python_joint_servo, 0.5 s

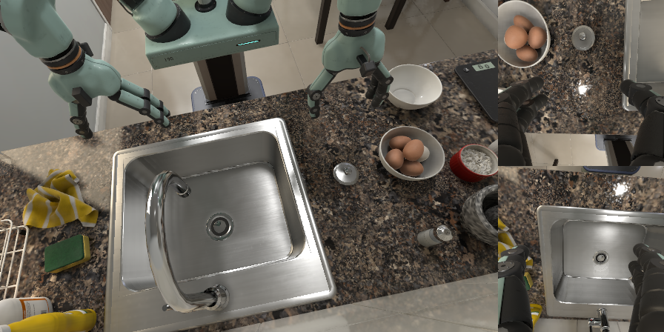R joints -18 31 -13 75 -41 92 -108, 642 -221 1111, 0 0 -100, 0 100 0, 152, tips 0 -92 177, 15 90 178, -15 90 178. L joints -7 30 -3 81 -47 74 83, 685 285 1076, 18 8 -98, 1 -100 -8, 116, tips 0 72 177, 15 -66 178, -15 -66 178. Torso joints 496. Camera 1033 31 1569, -44 1 -90, 19 98 -8
right.servo_j([-0.319, 0.548, -0.235, 1.302, -0.712, 1.612, -1.880])
right.gripper.move(0.152)
right.move_thumb(0.000, -0.092, 0.177)
right.move_index(0.015, 0.090, 0.178)
right.move_middle(-0.015, 0.090, 0.178)
left.servo_j([-0.125, 0.517, -0.060, 1.409, -0.829, 1.298, 1.443])
left.gripper.move(0.116)
left.move_thumb(0.000, 0.072, 0.177)
left.move_index(0.015, -0.066, 0.178)
left.move_middle(-0.015, -0.066, 0.178)
torso.move(0.496)

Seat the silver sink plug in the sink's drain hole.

right.servo_j([-0.319, 0.548, -0.235, 1.301, -0.712, 1.613, -1.881])
left.servo_j([-0.158, 0.679, -0.117, 1.402, -0.892, 0.946, 1.729])
left.gripper.move(0.082)
left.move_thumb(0.000, 0.057, 0.177)
left.move_index(0.015, -0.045, 0.178)
left.move_middle(-0.015, -0.045, 0.178)
